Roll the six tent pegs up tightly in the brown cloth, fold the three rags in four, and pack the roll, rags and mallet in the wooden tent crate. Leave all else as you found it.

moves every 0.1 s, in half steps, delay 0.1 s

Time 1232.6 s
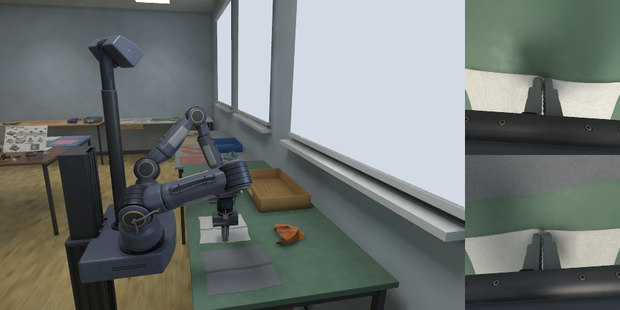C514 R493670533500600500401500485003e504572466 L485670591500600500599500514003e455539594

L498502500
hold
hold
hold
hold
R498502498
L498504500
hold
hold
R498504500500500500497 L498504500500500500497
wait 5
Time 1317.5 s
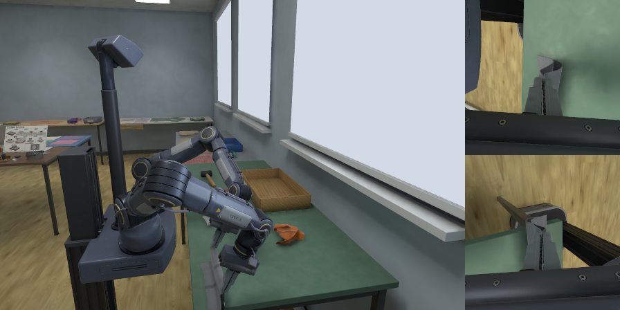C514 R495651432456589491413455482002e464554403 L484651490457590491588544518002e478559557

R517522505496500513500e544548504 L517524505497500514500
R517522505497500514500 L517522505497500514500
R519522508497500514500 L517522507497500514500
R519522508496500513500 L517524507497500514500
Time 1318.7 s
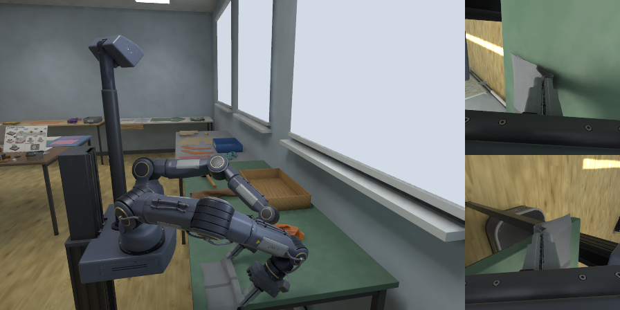C514 R509666435431571487430430486002e489581413 L498666493431571486570570514002e486590551

hold
R498498502
hold
hold
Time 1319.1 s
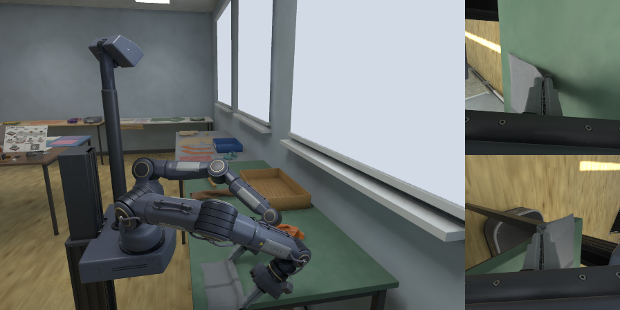C514 R510667435430570486431429486002e491584415 L499667493430570486569571514002e486594549

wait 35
R498496502500500500510 L498496502500500500510
R498494502500500500513 L498496502500500500514
R498494502 L498494502
hold
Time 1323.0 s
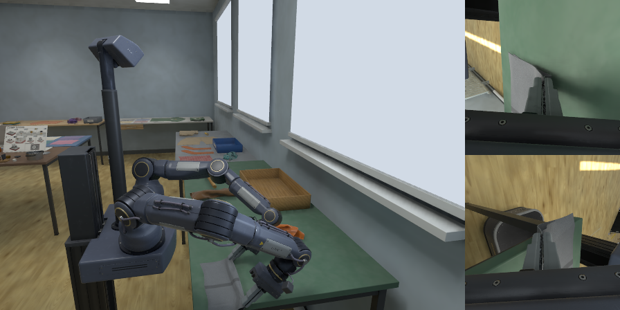C514 R510666435430570486431429486002e491584416 L499667493430570486569571514002e486593549

R498496502 L496496501
L498496502
R504490503 L504492503
R511484504 L509486504
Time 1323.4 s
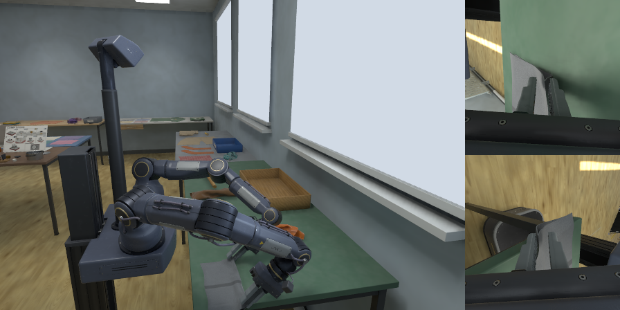C514 R510666435430570486432428486015e491583416 L499666493430570486569571514016e486593549

R515482505e511492518 L513482504
R515482505e511488520 L513482504
R515480505500500500500e512492521 L513482504
R511482504 L511482504
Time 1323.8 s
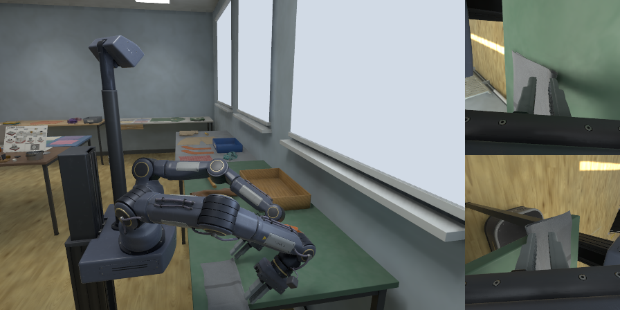C514 R514662436430570486432429486015e493581418 L502663494430570486569571514016e485593548

R506490503 L505488505
hold
R498498502
L498500502
hold
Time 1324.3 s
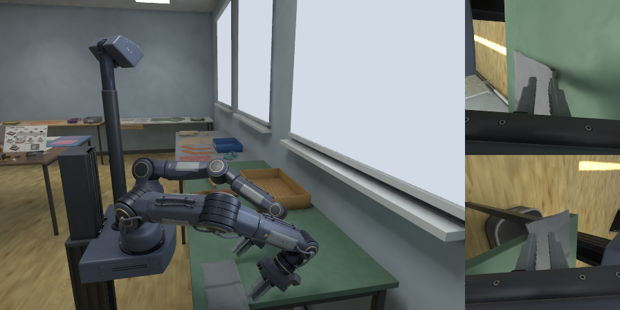C514 R516661436430570486432428486015e493580420 L504661494430570486569571514016e485593547

hold
R507488493510508492510 L502482513502500488505
R514482488519516483500 L506468525504500476510
R505484485517526483500 L506460532505500470500
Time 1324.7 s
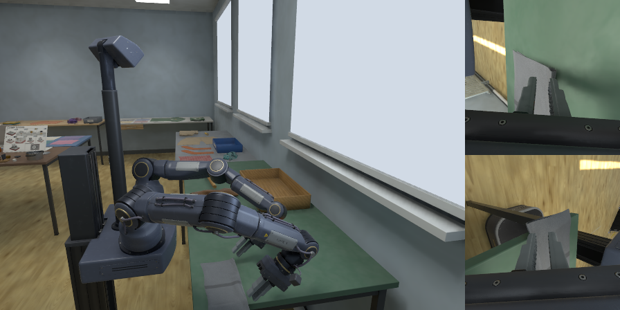C514 R517660436431572489430430485015e492580419 L504660495432572486571569514016e485590548

R494494489512532488505 L506464532505500470513
R490498488512536490500 L510462536505500470500e486428544
R490500490512534490500 L509464540505500472500e484436542
R490498490510534490500 L510466547505500474500e480440541
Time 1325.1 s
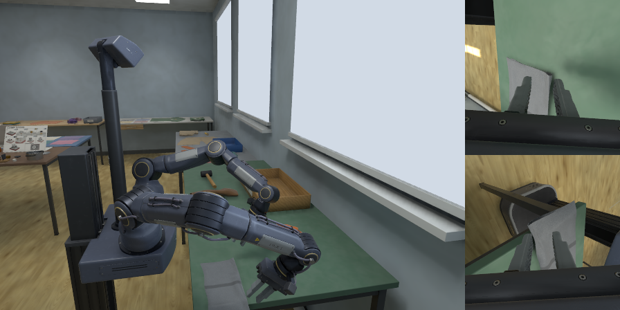C514 R517659433439578512421439495027e484576410 L507652502450586489584551517030e483572559

R490498488510534492500 L512468555507500475504
R490498488512534492500 L512470559507500475500
R490500488512534492503 L512470557504500476500
R490498486512536490500 L514468559504500476500
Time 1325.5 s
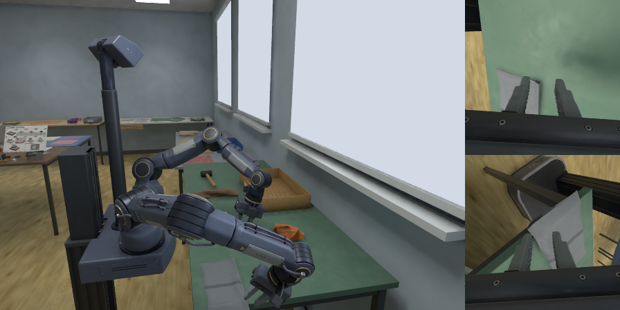C514 R515659430450580532418444510027e476574402 L509646512467594493592534519034e478559568

R492496486512536490500 L514468557504500476504
R492498486510534492500e449498468 L514468557507500475500
R492498486510534492500e449502468 L514468559507500475500
R492498486512536490500 L514466559505500474500
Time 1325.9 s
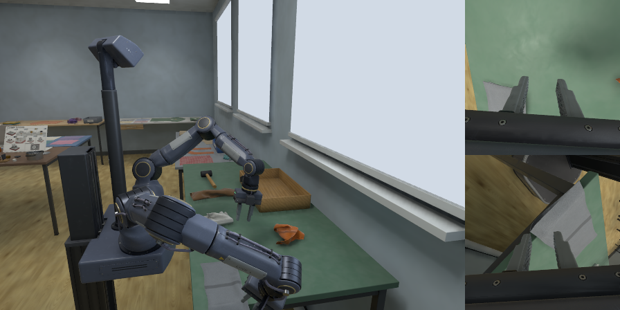C514 R514659427466580550419448527030e465573395 L513639524484599497597516520038e470548576

R492498486512534492500 L512468557504498476500
R490500488512530500503 L514478545504488487500
R487502492515526509500 L516486533501478494503
R487508494515522519500 L517492530500472500500
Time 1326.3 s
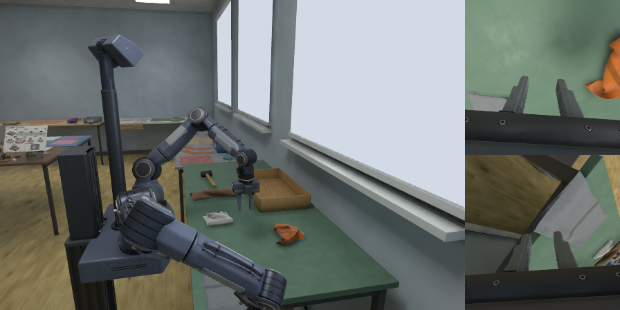C514 R512659424483576563426448542030e455573389 L516633536500600500597500523038e462540582

R482512497518516526500 L517492530500470500500
R482512497517514528500 L515492529500470500500
R480512496517516528500 L515492529500470500503
R482510499519516530500 L515492529500470500500
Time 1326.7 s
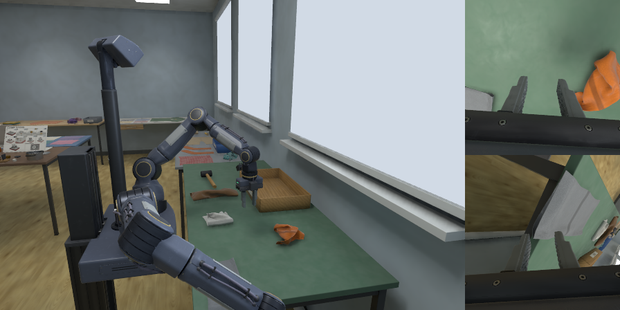C514 R509661422481565574442432544033e455580387 L520632542500600500590500543041e462540583

R482510497519516530500 L515492529500472500500
R484510497517514528500 L515492529500472500500
R482510497517514528500 L515492529500470500500
R482510497517516528500 L515492527500470498500
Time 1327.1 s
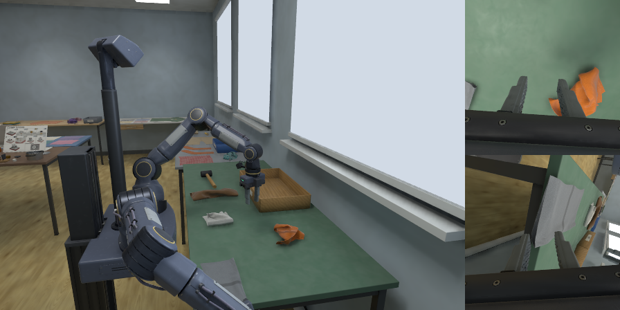C514 R506664421478549584464416539033e457589387 L524630548500600500578501562041e461540584

R483510495517516528503 L517492530500470500500
R485510495517516528500 L517490530500470500500
R486510497518514526500 L515494527500472500500
R490506498511508516500 L507496516500484500500
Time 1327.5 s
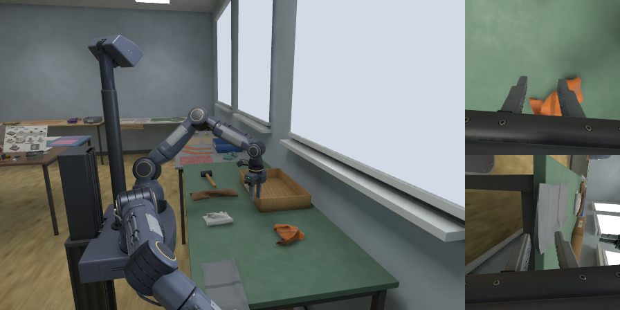C514 R503666420480533592487406531034e457598386 L528629554500600500563500578041e462540584

hold
L497498504
hold
hold
hold
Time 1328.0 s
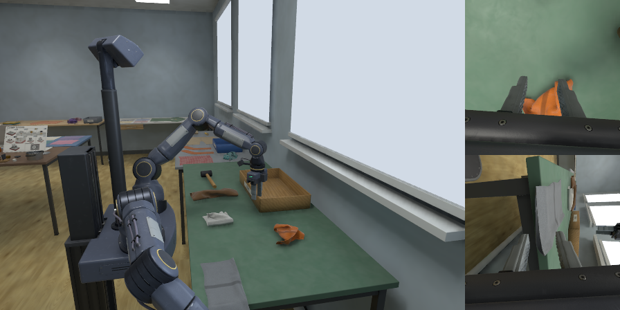C514 R502667420481527594495404526036e457602386 L529628556500600500557500582041e462541584

R497498504500500500500
R496500509502500500500
R494502511
R494504511502500500500
R494502511502502500500
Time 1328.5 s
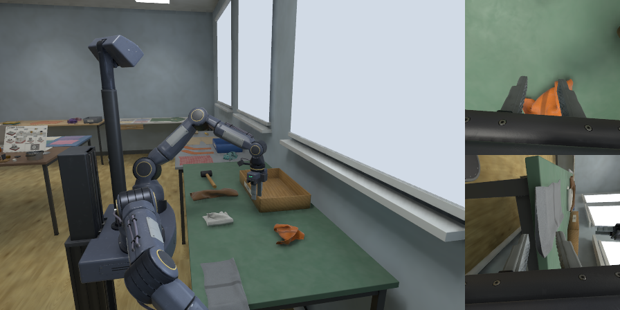C514 R502668421481526595495403525036e457602386 L529628556500600500557500582041e462541584

R494502511504502501500
R494502511
R494504511502500500500
R494502511502500500500
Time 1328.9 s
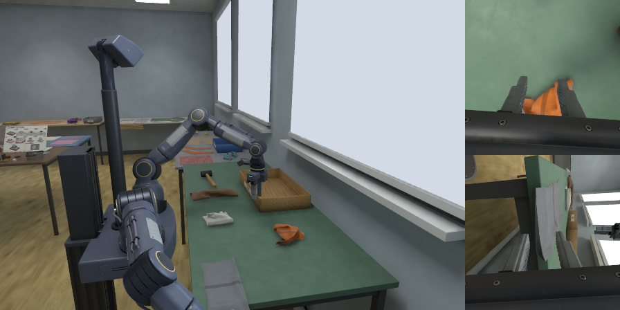C514 R501669423481523595496403523036e456603386 L529628556500600500557500582041e462541584

R494502511504500501500
R494502511
R494504511502500500500
R494504511502500500500
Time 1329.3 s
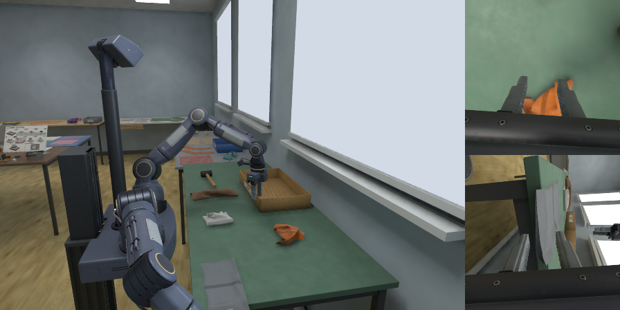C514 R500670426481521596496402521036e456604386 L529628556500600500557500582041e462541584

R494502511
R496500511502500500500
R496500511
R496500513502500500500
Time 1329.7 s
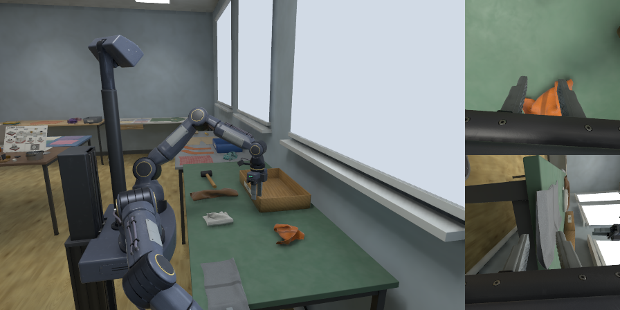C514 R499670428481520596497402519036e455605386 L529628556500600500557500582041e462541584

R494500513
R494500513
R496500511
R496498511502500500500e494506499
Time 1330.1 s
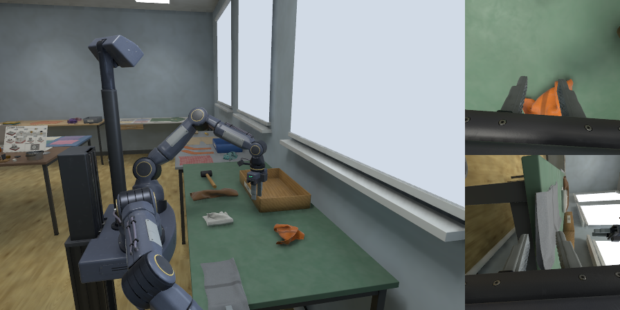C514 R499671430481519596497402519036e455605386 L529628556500600500557500582041e462541584

R496498513
R496498513
R496498513
R496498513
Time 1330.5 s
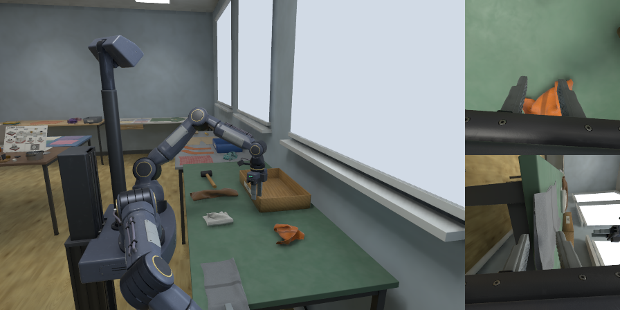C514 R498671433481518597497402518036e454605386 L529628556500600500557500582041e462541584

R496498511
R496498511502500500500
R496498509
hold
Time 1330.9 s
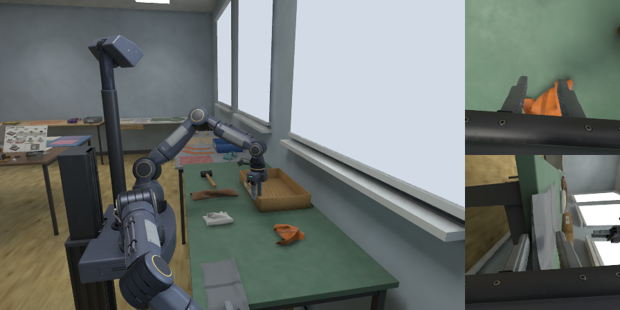C514 R498671435481517597497401517036e454605386 L529628556500600500557500582041e462541584

hold
R498500500500500498492
hold
R498498502
hold
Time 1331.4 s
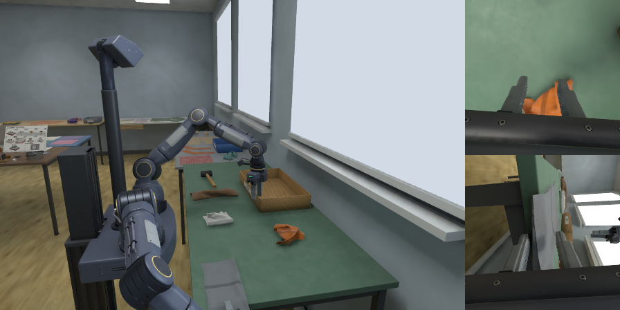C514 R498671435481517597497401516036e454605386 L529628556500600500557500582041e462541584

R498498502498500500492
hold
R498498502500500500492
hold
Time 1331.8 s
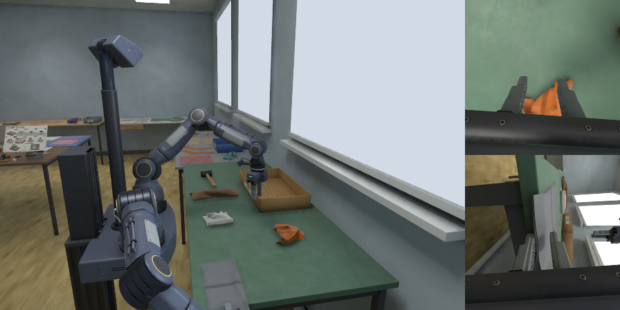C514 R498671435481518597497402517020e454605386 L529628556500600500557500582041e462541584

R498498502500500500495
hold
R498498502500500500497
hold
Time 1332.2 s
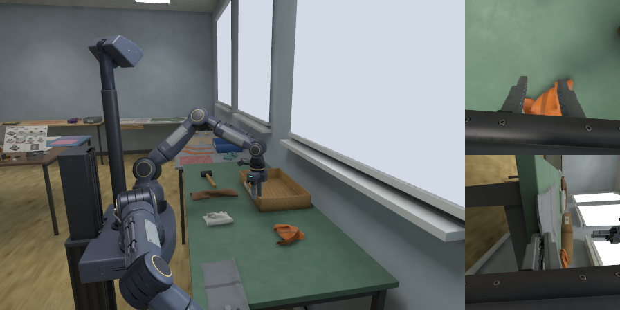C514 R498671435481517597497401517004e454605386 L529628556500600500557500582041e462541584

hold
hold
R498488500484500497500
R498476500470498495500
R497468504465498494500
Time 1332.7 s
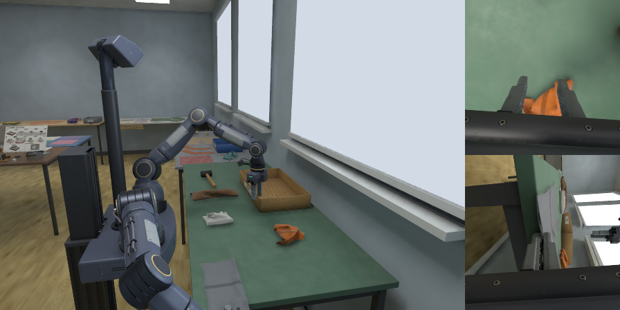C514 R498670435481520596496402520003e453603385 L529628555500600500557500582041e462541584

R496468511467500494500
R495468517467500492500
R494468523467500492500
R493472525469500492500
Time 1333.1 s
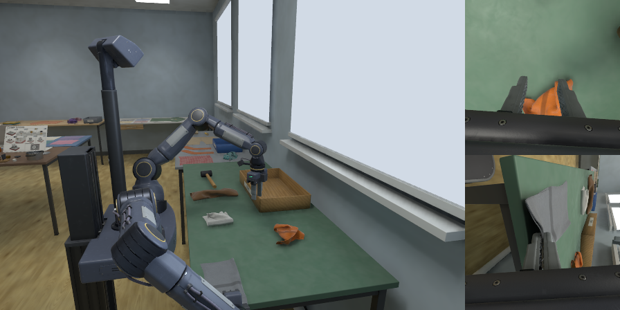C514 R497664437482545588491411544003e451582386 L529628556500600500557500582041e462541584

R493472525469500494500
R493470525469500494500
R493470525467500492500e494420533
R493472527467500492500e495424538
